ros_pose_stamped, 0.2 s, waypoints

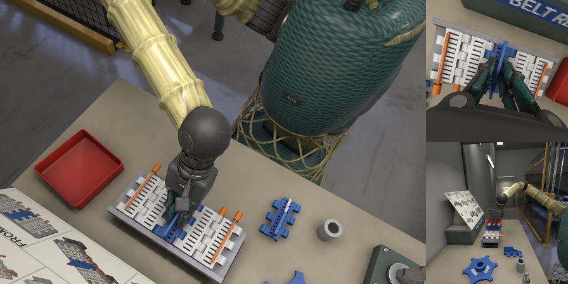R 692 -2 96, 32 5 -95, 16 -99 0, 20. Camera 837 137 762, -42 -25 -87, -63 77 8
pose: {position: {x: 0.6915, y: -0.0022, z: 0.0965}, orientation: {x: -0.983, y: -0.078, z: -0.164, w: 0.012}}
gripper: {position: 0.0196}

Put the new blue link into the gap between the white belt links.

pose: {position: {x: 0.6917, y: -0.0021, z: 0.0962}, orientation: {x: -0.983, y: -0.078, z: -0.164, w: 0.012}}
gripper: {position: 0.0240}
